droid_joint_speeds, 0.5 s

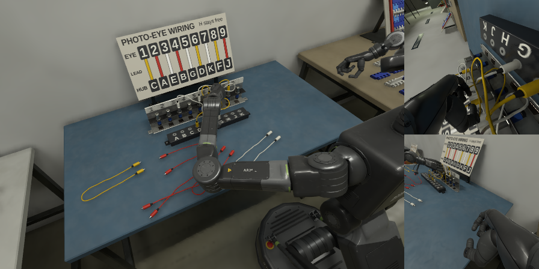R joints 93 83 -77 98 123 -69 -6, 434 -349 162, -22 42 -88, 89 46 0, 9, tips 17 30 107, 18 64 107, 7 44 74, -10 40 66, -21 39 60. L joints 68 55 -60 91 75 -24 -76, 675 265 128, 92 13 -38, -14 99 -1, 10, tips 18 -29 107, 18 -65 108, 7 -43 74, -10 -40 66, -22 -39 58. Torso joints 242. Base. Camera -118 625 785, 63 -24 -74, -41 -91 -6

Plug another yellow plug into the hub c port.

[0.00, 0.00, 0.00, 0.00, 0.00, 0.00, 0.00, 0.90, 0.000, 0.000, 0.000, 0.000, 0.000, 0.000, 0.000, 0.000, 0.000, 0.000, 0.000, 0.000, 0.000, 0.000, 0.000, 0.10, 0.30, 0.19, 0.62, -0.08, -0.64, 1.08, 0.90, 0.000, 0.000, 0.000, 0.000, 0.000, 0.000, 0.000, 0.000, 0.000, 0.000, 0.000, 0.000, 0.002, 0.001, 0.002, 0.000, 0.000, 0.000, 0.000]
